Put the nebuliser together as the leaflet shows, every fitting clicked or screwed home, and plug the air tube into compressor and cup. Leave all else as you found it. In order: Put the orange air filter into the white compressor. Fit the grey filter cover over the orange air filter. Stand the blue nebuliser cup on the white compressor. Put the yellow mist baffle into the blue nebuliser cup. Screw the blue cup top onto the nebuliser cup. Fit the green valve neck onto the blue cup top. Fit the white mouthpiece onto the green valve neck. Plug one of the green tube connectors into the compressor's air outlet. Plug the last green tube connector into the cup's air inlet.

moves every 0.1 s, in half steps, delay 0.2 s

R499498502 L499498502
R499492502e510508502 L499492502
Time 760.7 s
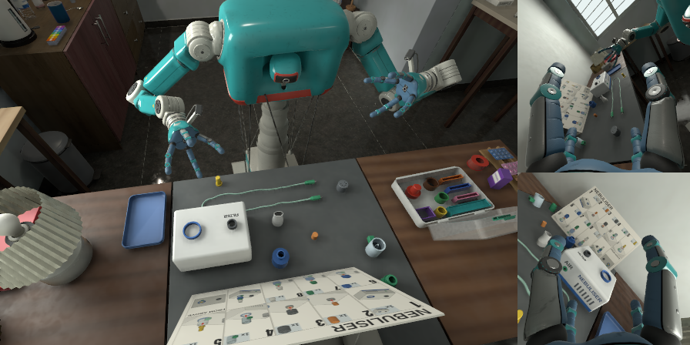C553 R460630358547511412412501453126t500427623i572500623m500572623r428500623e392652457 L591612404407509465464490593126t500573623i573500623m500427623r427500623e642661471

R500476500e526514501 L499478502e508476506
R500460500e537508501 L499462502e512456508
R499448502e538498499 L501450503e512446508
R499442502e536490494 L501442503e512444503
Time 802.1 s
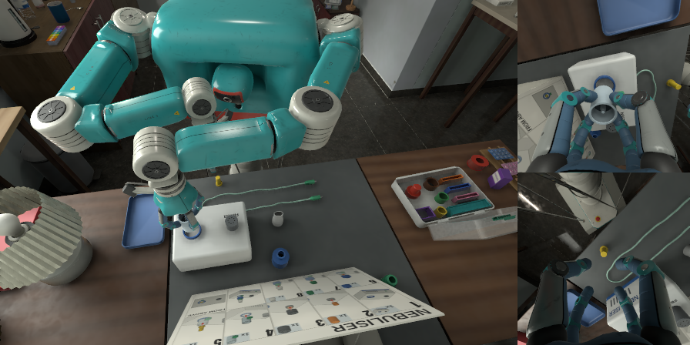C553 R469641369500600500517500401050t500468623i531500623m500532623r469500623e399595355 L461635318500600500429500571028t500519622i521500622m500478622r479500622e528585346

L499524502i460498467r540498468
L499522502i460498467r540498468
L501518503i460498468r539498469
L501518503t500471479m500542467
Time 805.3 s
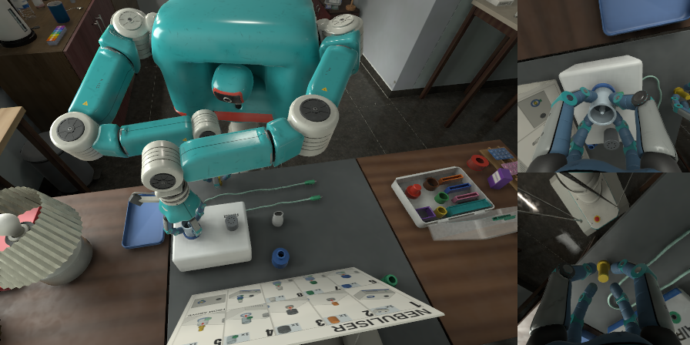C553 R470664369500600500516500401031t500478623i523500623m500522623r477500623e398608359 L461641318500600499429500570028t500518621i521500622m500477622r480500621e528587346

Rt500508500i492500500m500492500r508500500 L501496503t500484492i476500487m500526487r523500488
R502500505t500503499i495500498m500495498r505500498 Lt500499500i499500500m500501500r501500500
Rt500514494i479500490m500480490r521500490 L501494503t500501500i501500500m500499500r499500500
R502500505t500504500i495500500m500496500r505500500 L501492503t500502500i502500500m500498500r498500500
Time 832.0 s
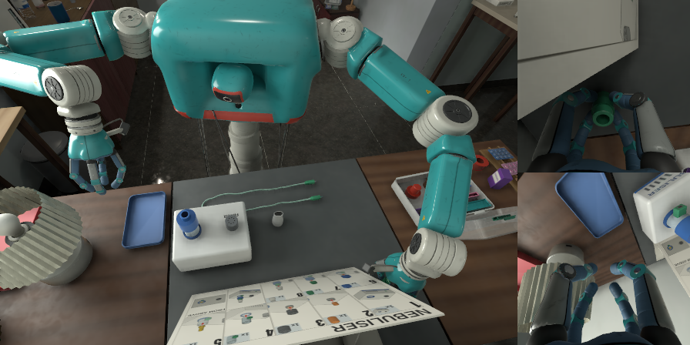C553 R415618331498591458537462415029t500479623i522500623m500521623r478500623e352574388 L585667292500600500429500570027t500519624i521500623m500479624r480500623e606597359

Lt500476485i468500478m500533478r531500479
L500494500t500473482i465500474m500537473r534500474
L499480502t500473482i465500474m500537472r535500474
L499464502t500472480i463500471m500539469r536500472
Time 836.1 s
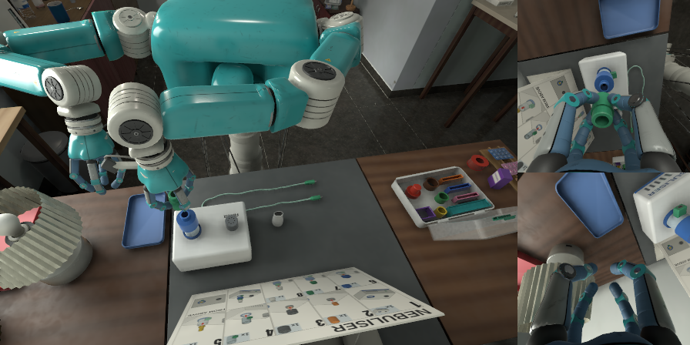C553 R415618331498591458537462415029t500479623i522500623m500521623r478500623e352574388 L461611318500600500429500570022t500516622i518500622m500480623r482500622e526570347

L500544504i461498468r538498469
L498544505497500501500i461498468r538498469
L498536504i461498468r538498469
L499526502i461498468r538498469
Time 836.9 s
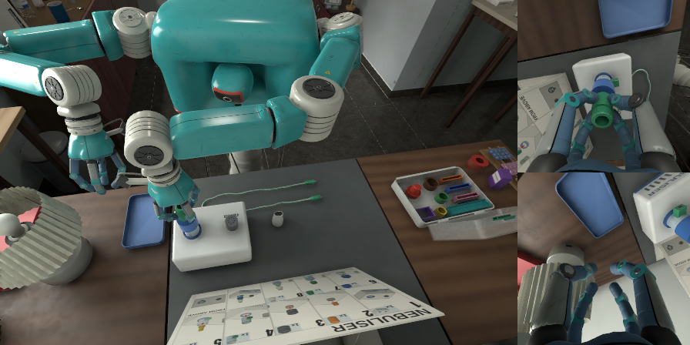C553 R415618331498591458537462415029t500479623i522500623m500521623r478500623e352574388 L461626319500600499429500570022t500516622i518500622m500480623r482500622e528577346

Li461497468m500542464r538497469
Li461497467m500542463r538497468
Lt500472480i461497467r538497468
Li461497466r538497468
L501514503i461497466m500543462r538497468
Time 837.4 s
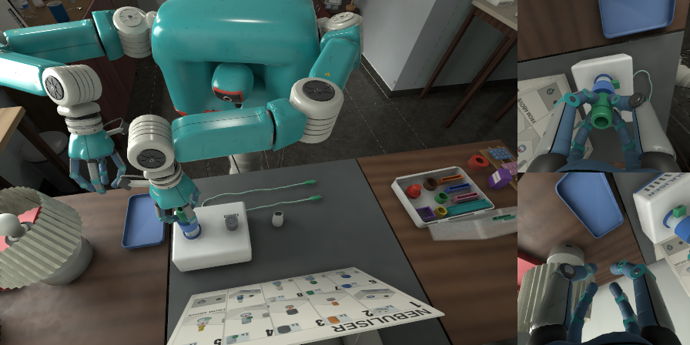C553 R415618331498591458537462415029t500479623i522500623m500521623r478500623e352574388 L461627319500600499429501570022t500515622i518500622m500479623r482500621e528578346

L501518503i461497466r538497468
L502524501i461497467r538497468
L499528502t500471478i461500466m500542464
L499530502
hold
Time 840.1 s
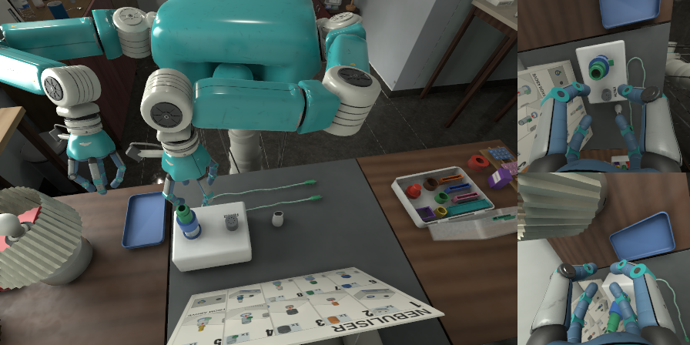C553 R415618331498591458580527554029t500479623i522500623m500521623r478500623e352570389 L476611324497600493428502569056t500535623i534500623m500465623r465500623e546571341

R499498502502414540500 L581568534493498506500
R501498503502414540500 L581568534491498505500
R501498503502414540500 L581568534491498505500
R499498502502414540500 L582568532491500505500
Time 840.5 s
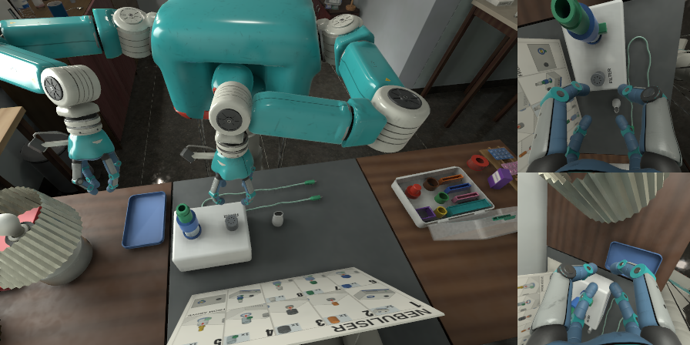C553 R415618331498591458522541588029t500479623i522500623m500521623r478500623e353568389 L493625331493599487426504568056t500535623i535500623m500465623r465500623e568580341

R499496502501420538500 L582570532491500505500
R502496501500448524500 L578566531493498506500
L570558529493498506500
L554544522
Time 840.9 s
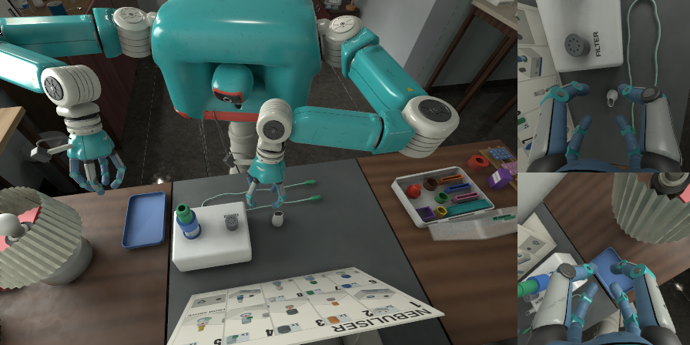C553 R415618331498591458465539585029t500479623i522500623m500521623r478500623e353567389 L510640337490597480425506566056t500535623i535500623m500465623r465500623e587589347

R499498502 L535528515497500501500
L516514507497500501500
L505502502
hold
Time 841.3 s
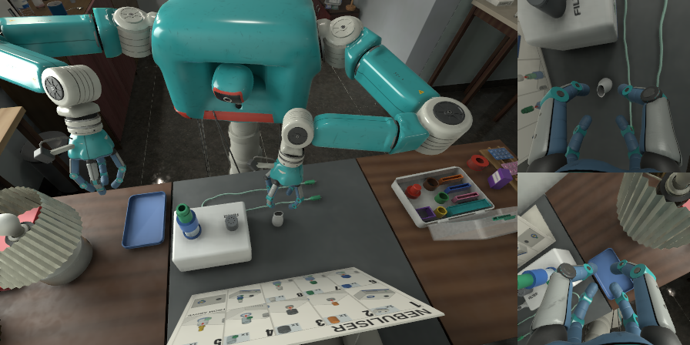C553 R415618331498591458463539585029t500479623i522500623m500521623r478500623e353567389 L519648340489597477425507566056t500535623i535500623m500465623r465500623e596593352

hold
L496504494509496495500t500496500i497500500m500504500r504500500
L494514489517492492500t500496499i494500499m500506499r506500499
L492520483522490490500t500485495i479500493m500521493r521500493
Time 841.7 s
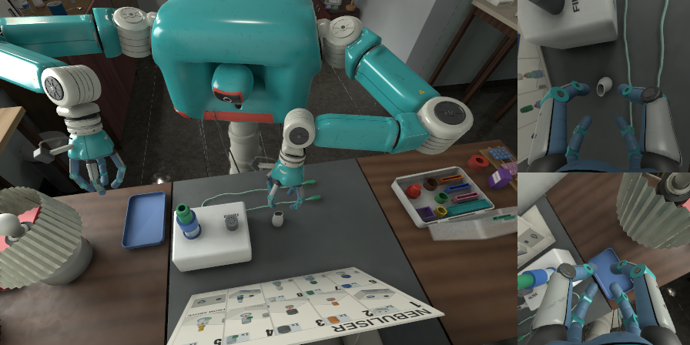C553 R415618331498591458464539585029t500479623i522500623m500521623r478500623e353567389 L519648340490597479424506565055t500534623i534500623m500465623r465500623e596593352

L493524482525488487500t500497499i496500499m500504499r504500499
L494534484523490488500t500489497i485500495m500515495r515500495
L494546489517492492500t500507503i509500504m500491504r491500504
L498554495511496496500
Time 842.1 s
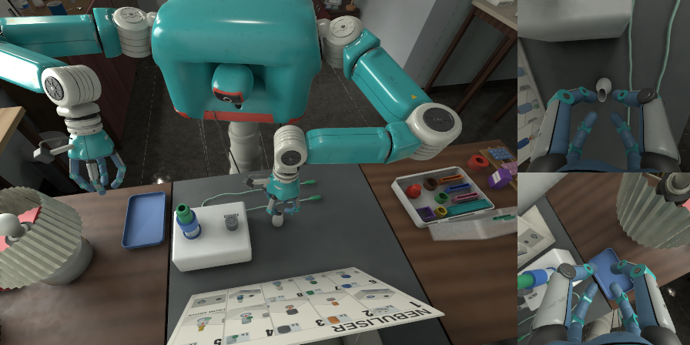C553 R415618331498591458464539585029t500479623i522500623m500521623r478500623e353567389 L517654337498600496420501560034t500525621i523500620m500477620r477500620e589595349

L500556500
L499546502t500503501
L499530502
L499514502i501500500m500499500r499500500
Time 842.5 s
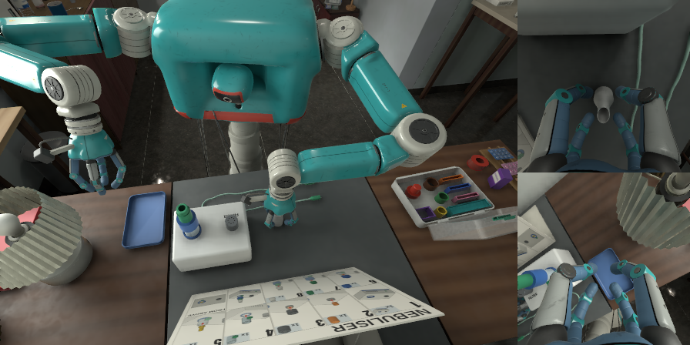C553 R415618331498591458464539585029t500479623i522500623m500521623r478500623e353567389 L517666336500600501419500558048t500531623i530500623m500470623r470500623e587602349

hold
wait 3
L502496501
hold
hold
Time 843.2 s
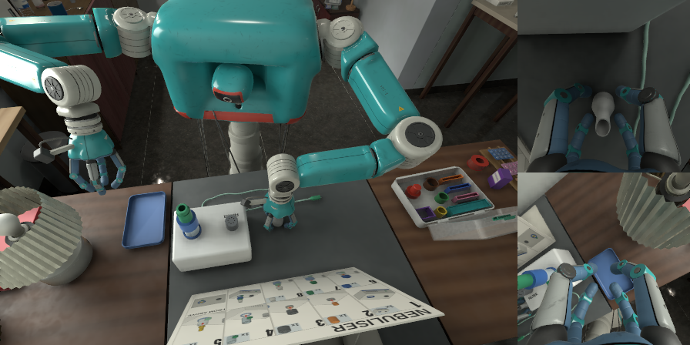C553 R415618331498591458464539585029t500479623i522500623m500521623r478500623e353567389 L517668336500600500419500558049t500531623i531500623m500469623r469500623e586603349

hold
L502498501t500491500i491500500m500509500r509500500
Lt500487500i487500500m500512500r513500500
Lt500487500i487500500m500513500r513500500
Lt500496499i493500498m500506498r507500498
Lt500486493i479500489m500522489r521500489
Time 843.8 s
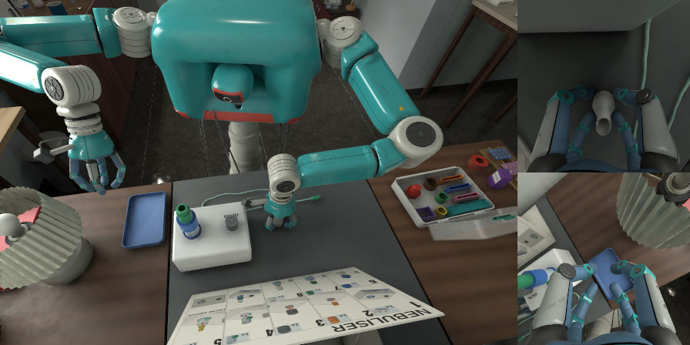C553 R415618331498591458464539585029t500479623i522500623m500521623r478500623e353567389 L517668336500600500419500558036t500525624i525500624m500474624r475500624e587603349

Lt500475484i465500475m500535475r535500475
L499488502t500470479i460500467m500540468r540500467
L499472502t500470478i460500466m500540467r540500466
L495448498
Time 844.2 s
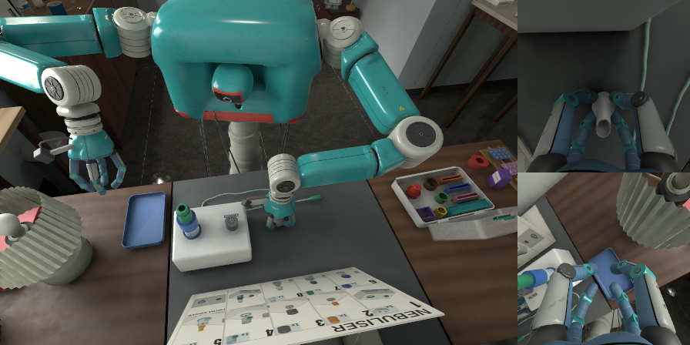C553 R415618331498591458464539585029t500479623i522500623m500521623r478500623e353567389 L517668336500600501419500558024t500519622i519500622m500481622r481500622e587603349

L483424494t500471479m500540467
L471408491500498500500
L460402491
L449400486498498499500
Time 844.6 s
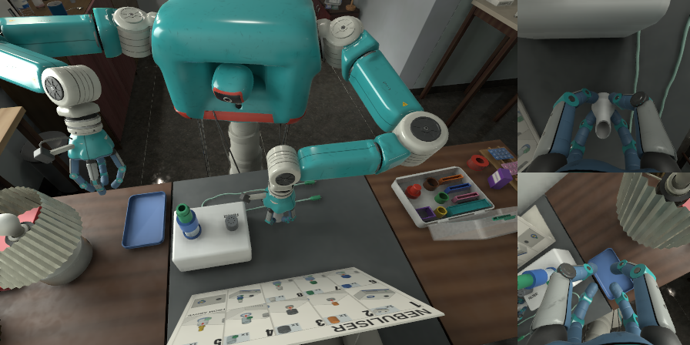C553 R415618331498591458464539585029t500479623i522500623m500521623r478500623e353567389 L516658335500600500419500558024t500518622i519500622m500481622r481500622e586598348

L439404484498498499500
L429414482500496500500
L420424478
L415434475500498500500
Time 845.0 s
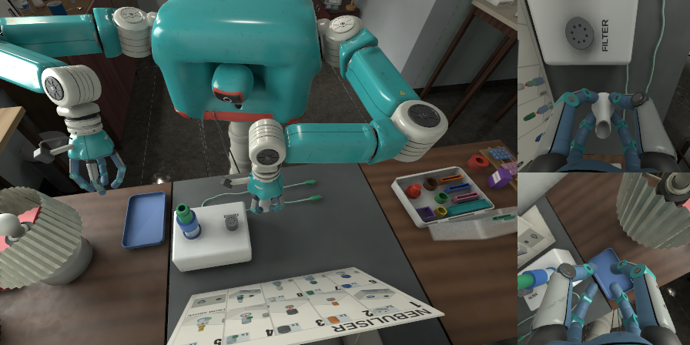C553 R415618331498591458464539585029t500479623i522500623m500521623r478500623e353567389 L503635331500600500418500557024t500518622i519500622m500481622r481500622e572585342

L410438475
L410438475498498499500
L410438475498498499500
L412440476498498499500
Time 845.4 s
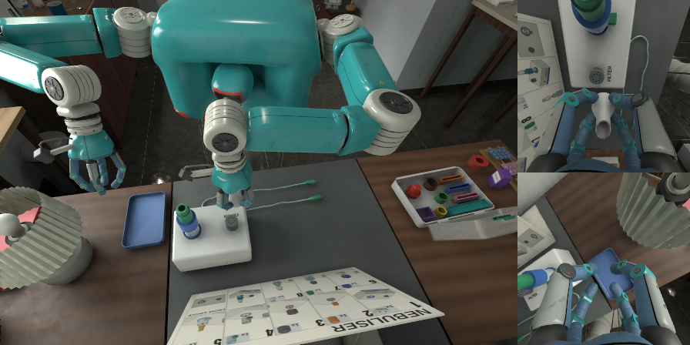C553 R415618331498591458464539585029t500479623i522500623m500521623r478500623e353567389 L485621325500600501417500556024t500518622i519500622m500481622r481500622e552576340

L417444476500496500500
L432452481
L451464487
L473478492
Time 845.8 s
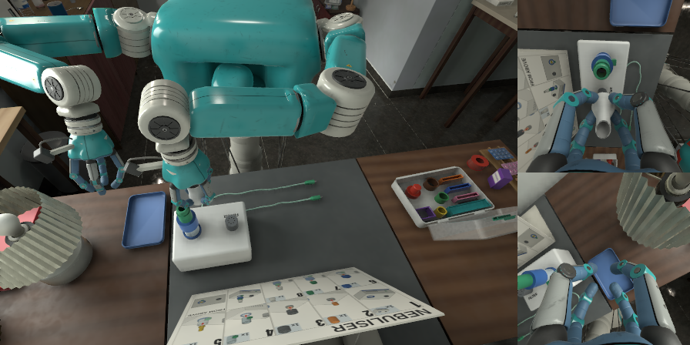C553 R415618331498591458464539585029t500479623i522500623m500521623r478500623e353567389 L467609320500600501416500554024t500518622i519500622m500481622r481500622e530568346

L488490497497500501500
L498496499
hold
hold
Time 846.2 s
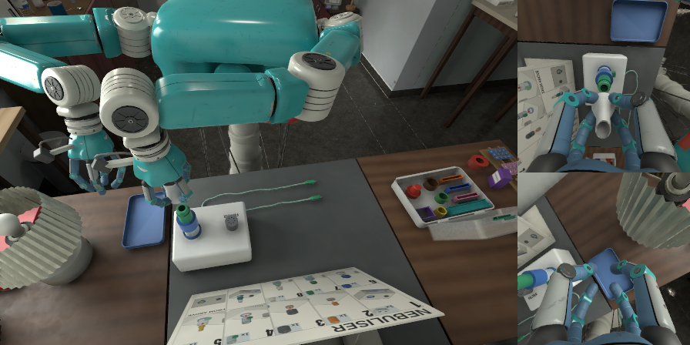C553 R415618331498591458464539585029t500479623i522500623m500521623r478500623e353567389 L461606318500600500416500554024t500518622i519500622m500481622r481500622e525566348

L501508503
L501522503
L500536504
L499546506500502500500
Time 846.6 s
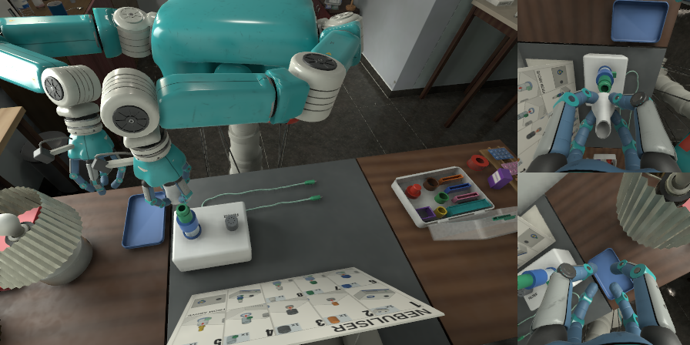C553 R415618331498591458464539585029t500479623i522500623m500521623r478500623e353567389 L461607318500600500416500554024t500518622i519500622m500481622r481500622e526567347

L500540504
L501530503
L501522503
L501520503
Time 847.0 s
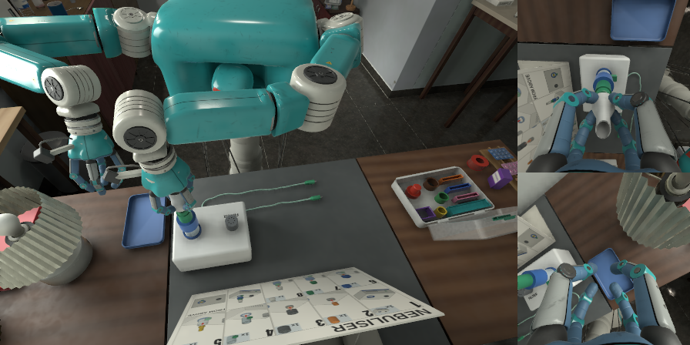C553 R415618331498591458464539585029t500479623i522500623m500521623r478500623e353567389 L461616318500600500416500555024t500518622i519500622m500481622r481500622e527572346

L501522503
L501524503
L501520503
hold
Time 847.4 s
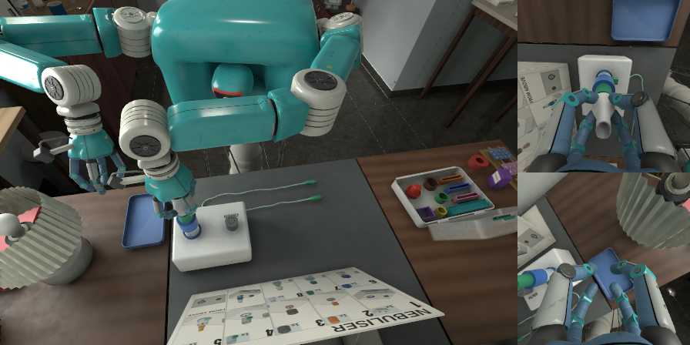C553 R415618331498591458464539585029t500479623i522500623m500521623r478500623e353567389 L461619318499600499416500555024t500518622i519500622m500481622r481500622e528573346

hold
L501522503
L501526503
L501528503
L501528503
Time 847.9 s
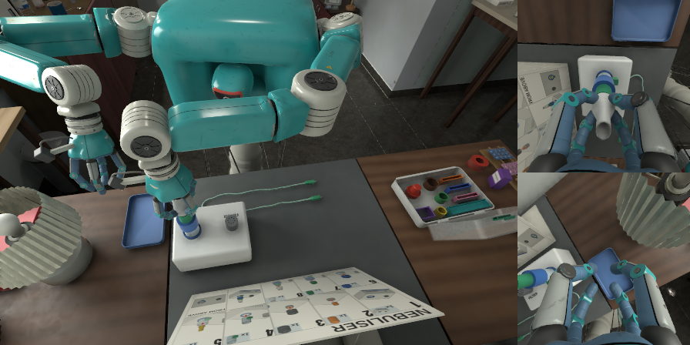C553 R415618331498591458464539585029t500479623i522500623m500521623r478500623e353567389 L461620318499600499416500554023t500518622i519500622m500481622r481500622e528574346

L501524503
hold
L501524503
hold
L501526503
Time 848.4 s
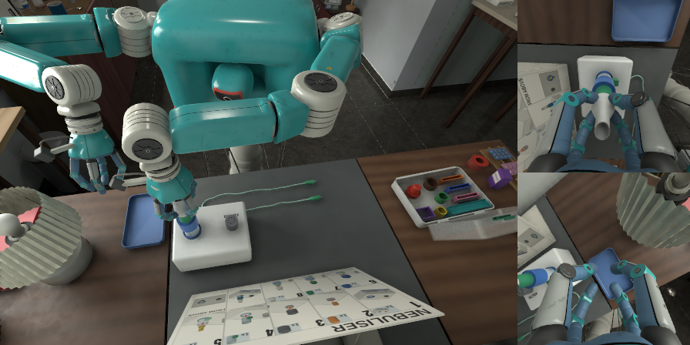C553 R415618331498591458464539585029t500479623i522500623m500521623r478500623e353567389 L461621318499600499416500554023t500517621i519500622m500480622r482500621e528574346

L501530503
L501536503
L501536503503500497500
L499498497500500500500
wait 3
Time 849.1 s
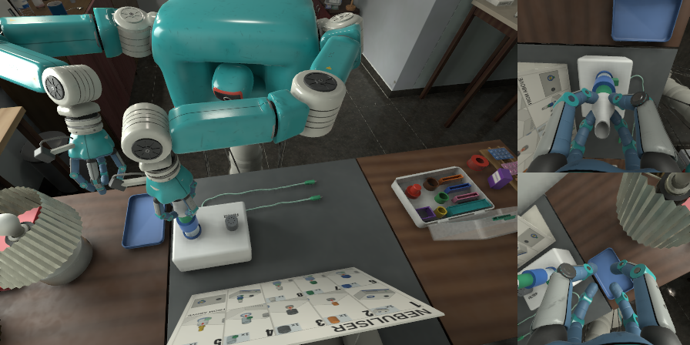C553 R415619331498591458464539585029t500479623i522500623m500521623r478500623e353567389 L461620318499600499416500555023t500518621i519500622m500481622r481500621e528574346

hold
L500498500
L500496500
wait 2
L500492500
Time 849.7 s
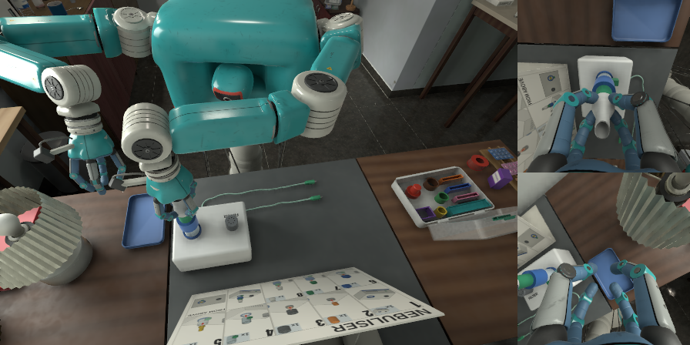C553 R415618331498591458464539585029t500479623i522500623m500521623r478500623e353567389 L461620318499600500416499555024t500518621i519500622m500481622r481500622e528574346

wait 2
R514502508501498498500t500498500i502500500m500502500r498500500 L500494500t500484492i476500487m500524487r524500487
R530508516502494495500 L499498502t500500499i499500500m500501500r501500500
R554516526504490491500 L501496503t500501500i501500500m500499500r499500500
R572522534506486487500 L499492502t500502500i502500500m500498500r498500500
R585526540507484484500 L500482500t500503499i503500499m500497499r497500499
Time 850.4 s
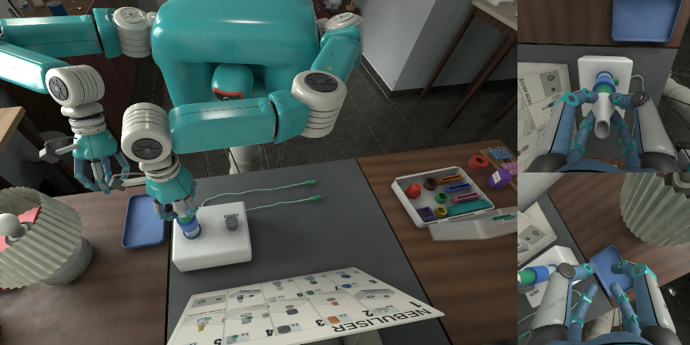C553 R420620333502591459462539584032t500477623i523500623m500522623r477500623e354568386 L461620318499600499416500554027t500519622i520500623m500479623r480500622e528574346

R590526544506482483500 L500468500t500508500i508500500m500493500r493500500
R593526546506482483500 L501446503t500509501i508500500m500492500r492500500
R593528546507482484500 L501432503500498500500t500506502m500494501
R592528543508482482500 L510424498500492500500t500503501r496500501
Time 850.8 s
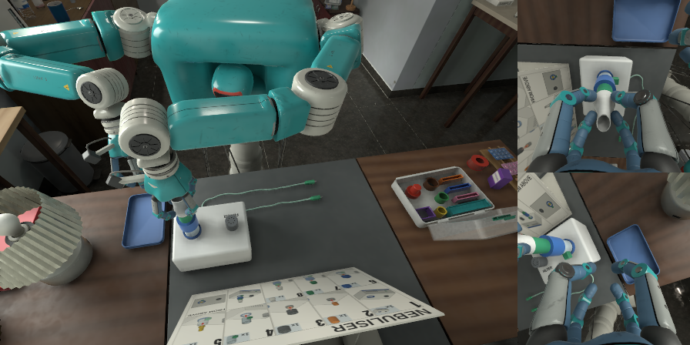C553 R435625341515592463457539581033t500477623i523500623m500523623r477500623e358573380 L461617318499600499416500554034t500523622i523500622m500476622r477500622e528572346

R591528543508482482500 L521426496500486500500
R593530542508482482500 L540450494500478500500
R595528538506482483500 L554482491501470498500
R598530531506482483500 L562520488500466500500
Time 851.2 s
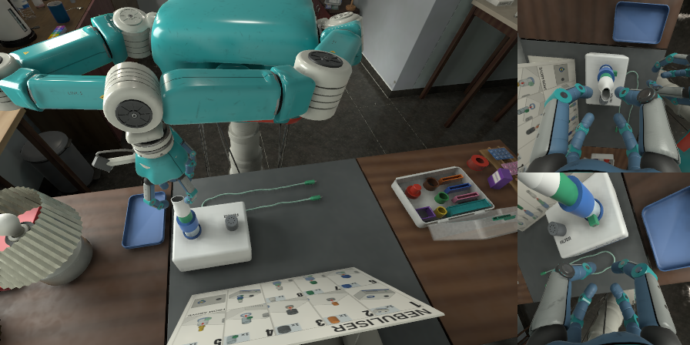C553 R456632350531591472452540578033t500477623i523500623m500523623r477500623e367581370 L463602317499600499413499550046t500530623i530500623m500470623r470500623e528564347

R599530522507482484500 L564546489500466500500
R598532515508482482500 L563562491502466501500
R599532509506482481500 L557566490502464501500
R600532503506482483500 L544572494500466500500
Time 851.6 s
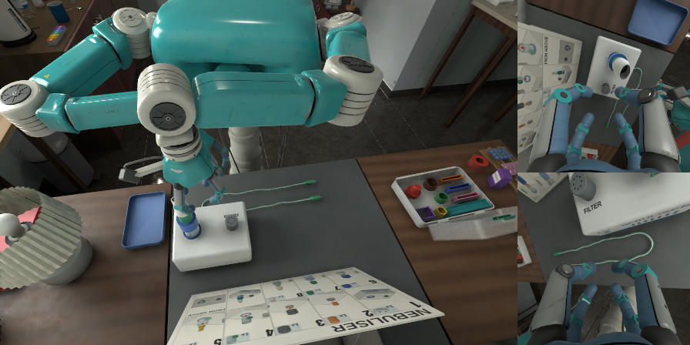C553 R480639358547587483446543573033t500477623i523500623m500523623r477500623e384595360 L477606315499600499403500525046t500530623i530500623m500470623r470500623e545568342

R600532496506482483500 L535570496500470500500
R598534491506482483500 L522556499500476500500
R599534489506482483500 L513536499500484500500
R600534488507482484500 L506518501500492500500
